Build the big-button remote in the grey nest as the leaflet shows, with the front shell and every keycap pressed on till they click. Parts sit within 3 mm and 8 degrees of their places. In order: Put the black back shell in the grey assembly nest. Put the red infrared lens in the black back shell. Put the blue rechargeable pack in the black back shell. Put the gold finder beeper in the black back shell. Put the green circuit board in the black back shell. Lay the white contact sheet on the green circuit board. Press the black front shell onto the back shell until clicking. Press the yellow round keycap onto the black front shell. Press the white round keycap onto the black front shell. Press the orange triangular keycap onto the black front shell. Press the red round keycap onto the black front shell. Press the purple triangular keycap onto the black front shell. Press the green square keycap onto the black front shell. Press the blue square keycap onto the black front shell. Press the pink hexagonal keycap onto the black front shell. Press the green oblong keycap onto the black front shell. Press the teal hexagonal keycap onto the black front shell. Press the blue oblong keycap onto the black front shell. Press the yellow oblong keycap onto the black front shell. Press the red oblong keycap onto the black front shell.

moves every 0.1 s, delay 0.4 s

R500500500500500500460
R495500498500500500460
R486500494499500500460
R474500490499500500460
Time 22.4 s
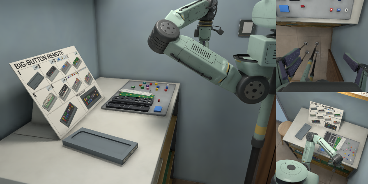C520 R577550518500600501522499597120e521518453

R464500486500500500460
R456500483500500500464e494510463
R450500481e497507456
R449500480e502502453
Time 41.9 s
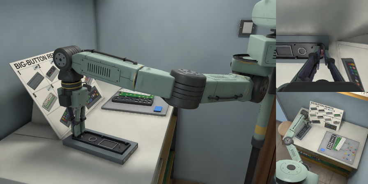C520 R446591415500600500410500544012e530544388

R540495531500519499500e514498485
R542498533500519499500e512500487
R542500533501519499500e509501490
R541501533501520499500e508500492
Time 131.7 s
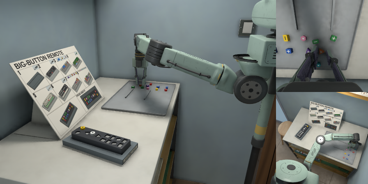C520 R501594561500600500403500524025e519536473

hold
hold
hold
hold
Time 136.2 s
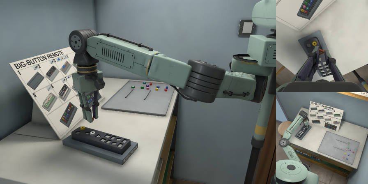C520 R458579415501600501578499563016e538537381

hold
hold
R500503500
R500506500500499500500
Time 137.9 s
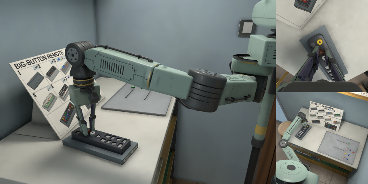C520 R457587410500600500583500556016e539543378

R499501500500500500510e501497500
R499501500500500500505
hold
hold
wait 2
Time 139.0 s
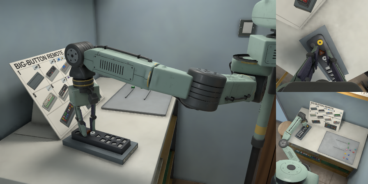C520 R456587410500600500583500556021e539542379

R528495544500495500500e504492499
R530500547500495499500e501495501
R530501548500495499500e498495504
R530500548501495499500e496495506
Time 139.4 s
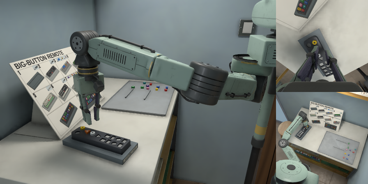C520 R461579418500600500581500559021e539538379

R530500548501495500500e495493508
R531500549501494500500e492494511
R530500548500494500500e491493513
R529500547500495499500e489491516
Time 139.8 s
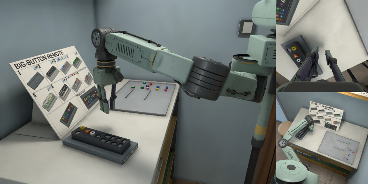C520 R472579437500600499576501565021e540535380

R530500548500495499500e488490519
R531500549501495499500e487490521
R530500549501495500500e487490524
R530500548501495500500e487489526
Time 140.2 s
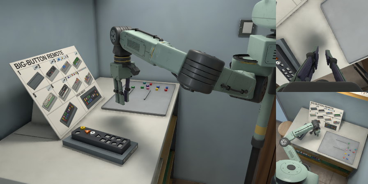C520 R485578456499600499571501571021e538532384

R530500548500495500500e482498529
R529500547500495499500e478506532
R530500548501495499500
R529500547501495500500
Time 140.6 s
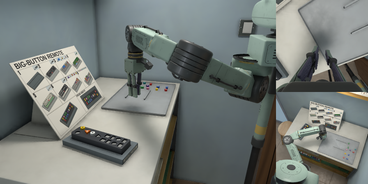C520 R497578477499600500566501576021e532528393

R530499547500495500500e482504541
R530500548500494500500e482506545
R529501547501494500500e488500545
R530500547501495500500e493494546
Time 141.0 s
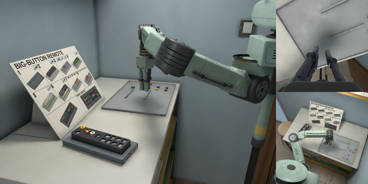C520 R509578496500600500560500580021e525527406

R531500548500495500500e491505551
R529503548500495500500e493508552
R528508546501495500500
R524515538501495500500
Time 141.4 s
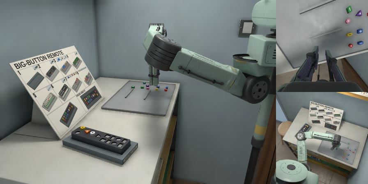C520 R520578513500600500554500584021e518527424

R518522528501496500500
R510525516501497500500
R504522507
R501512501
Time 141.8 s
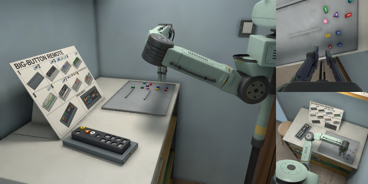C520 R533580535500600500547500588021e516529446

hold
hold
hold
R500506499e500499499
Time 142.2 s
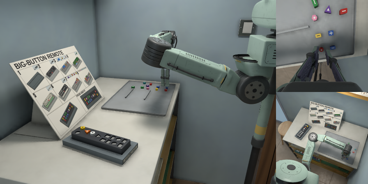C520 R537590541500600500544500590021e515532454

R500511498
R500512498
R500509499
R500506500
R500504500
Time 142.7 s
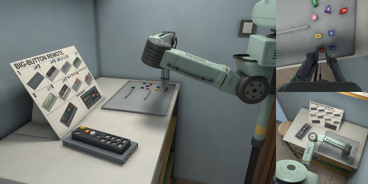C520 R537590541500600500544500590021e515533454

hold
hold
R500500500500500500487
hold
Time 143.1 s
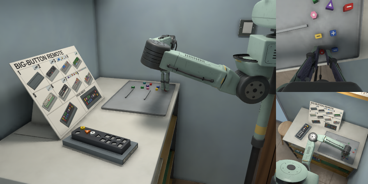C520 R537594541500600500544500590021e514534453

hold
hold
hold
hold
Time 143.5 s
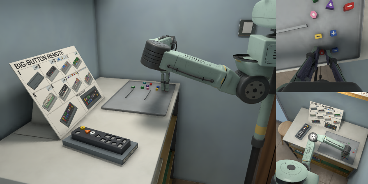C520 R537595541500600500544500590020e514534453

hold
hold
R500490500500499500500
R499480499
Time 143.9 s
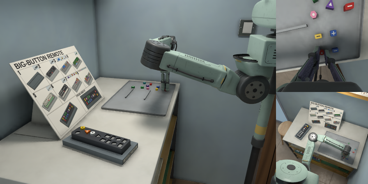C520 R537595541500600500544500590013e514534453

R494470492500497500500
R487466482500495500500e504483480
R478471469500493500500e504484466
R472480461499492500500
R468489454499492500500
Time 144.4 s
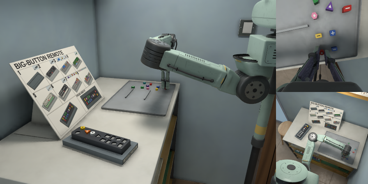C520 R537592541500600500543500590013e515533453

R467495453499492500500
R467499453500492500500e506504452
R467500453500492500500e508504454
R467501452499492500500e510505456
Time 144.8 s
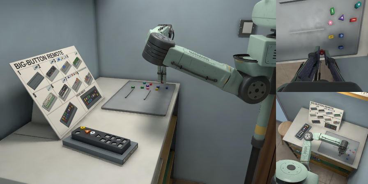C520 R531580532500600501536499593013e516528440

R467500453499493500500e511506459
R466500452499492500500e513506461
R467500453500492500500e514506464
R466501453500492500500e515506467
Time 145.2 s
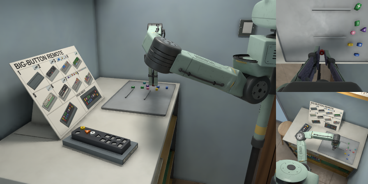C520 R516578510500600501524499597013e518529420

R467500453499492500500e515505470
R467500453499492500500e514505474
R467500454500493500500e513505477
R467500453500493500500e513505479
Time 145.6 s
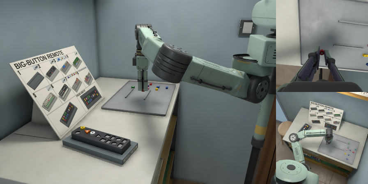C520 R502578490500600501513499599013e524532404

R466500452499492501500e512505482
R467500452499492501500e510505485
R467500454499492500500e509503488
R467500454500492500500e507502491
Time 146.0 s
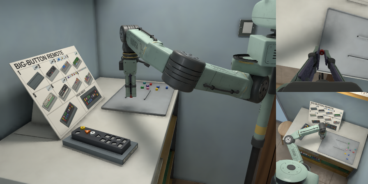C520 R491578473500600501503499600013e530535392

R467501453500492501500e505502493
R467500454499492501500e503502496
R467500453499492501500e500502499
R466500453499492501500e499502501
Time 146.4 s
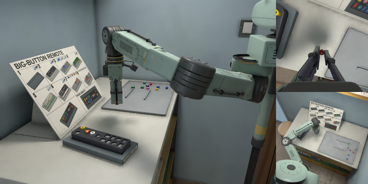C520 R477578453500600500493500600013e534537386

R468500454500493501500e495501504
R470501458499493501500e493501507
R474504464499494501500e492502508
R482510477499496501500e494504505
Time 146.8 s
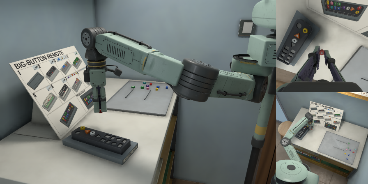C520 R462578431501600500480500598013e535538384

R491515489500497501500
R497511499
hold
hold
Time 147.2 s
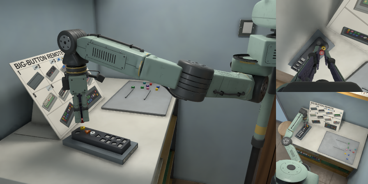C520 R450579413501600500470500595013e533539386

hold
R500503501
R500506501
R500507501
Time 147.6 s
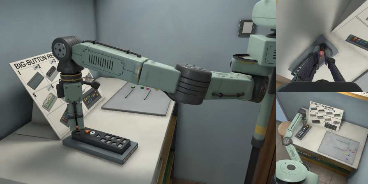C520 R447583411500600500468500595013e532541386

R500506500
R500505500
R500504500
R500504500
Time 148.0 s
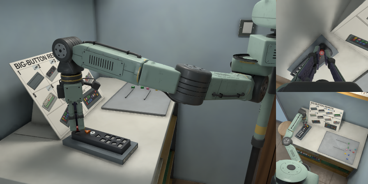C520 R447584411500600500468500595013e532542386

R500504500
R500505500
R500506500
R500507500
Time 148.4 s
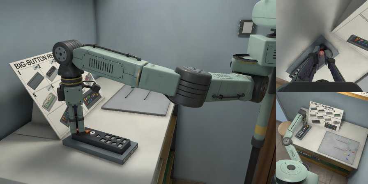C520 R447586411500600500468499595013e532543386

hold
hold
R500503500
R500501500500500499510
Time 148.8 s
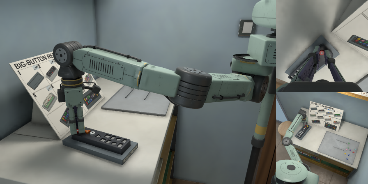C520 R447587411499600500468499595013e532543385

R500500500500500499506
hold
hold
hold
hold
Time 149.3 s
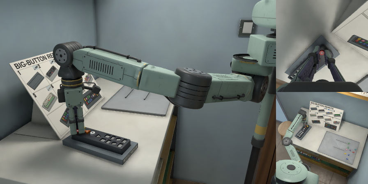C520 R447588411500600500467500595014e532544385

R500490500500500500506
R501481503
R507477516500498500500e502485504
R514480530500496500500
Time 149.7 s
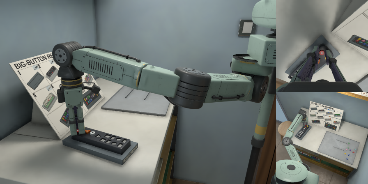C520 R447588411500600500467500595019e532544386

R519488543499494500500
R522495550500494500500
R523500553500494500500e498496504
R524500554500494500500e496494507
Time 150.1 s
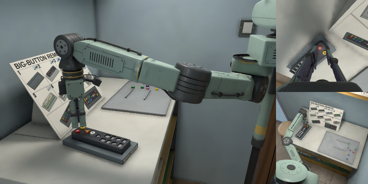C520 R449581415500600500466500594025e532540387

R524500553500494499500e494493511
R524501553501494499500e492496513
R524501554501494499500e490496516
R524499555501494500500e489495519
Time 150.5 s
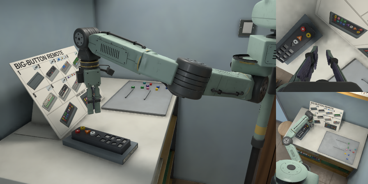C520 R458578436499600499458500591025e532538388

R524499554500494500500e488494522
R523500553500494500500e488494524
R523500554501494500500e487494527
R524500555501494500500e487494530
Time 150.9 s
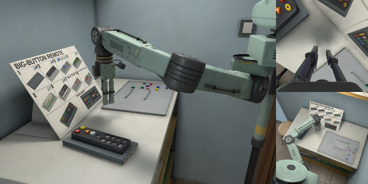C520 R468579457500600500450500587025e529535393

R524500554500493500500e488494532
R524500552500494500500e489494533
R524500553501494500500e489494537
R523500553501494500500e491494538
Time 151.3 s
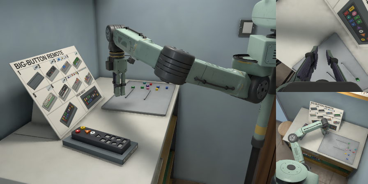C520 R477578480500600500443500582025e524532403

R523500553501494500500e492495540
R524500554500494500500e493496544
R524500554500494500500e495497545
R523500552501494500500e498497545
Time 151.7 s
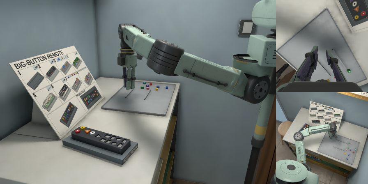C520 R487578502500600500436500576025e519530417

R523499553501494500500e501497546
R524500554501494500500e503498549
R524502553500494500500e505500549
R523506551500494501500e507502548
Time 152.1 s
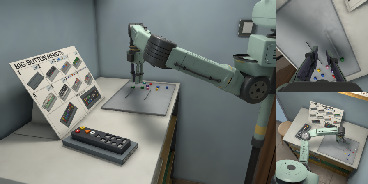C520 R496578524500600499429501571025e516528435

R519515544501494501500
R515524535501495501500
R508526520501496500500
R503521508
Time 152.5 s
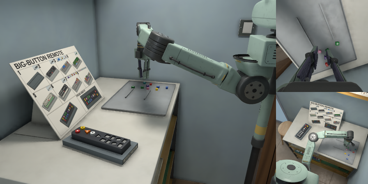C520 R505579543501600499424501565025e517527455

R500513500
hold
hold
hold
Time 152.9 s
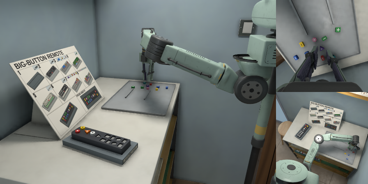C520 R511587558500600499419500559025e519531469

R500505501500499500500
R500510501
R500512501
R500510500e500500500
R500506500e500499500
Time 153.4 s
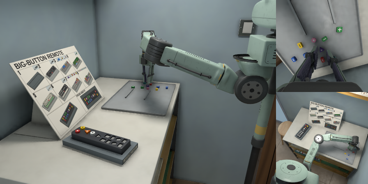C520 R511590558500600500419500559025e518533469

R500503500
hold
hold
R500499500500500500484
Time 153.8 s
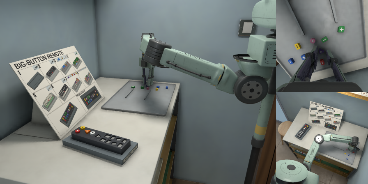C520 R511594559500600500418500558025e518535469

hold
hold
hold
hold
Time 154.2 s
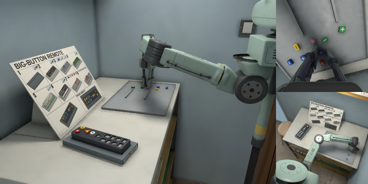C520 R511595559500600500418500558025e518535469

hold
hold
hold
hold
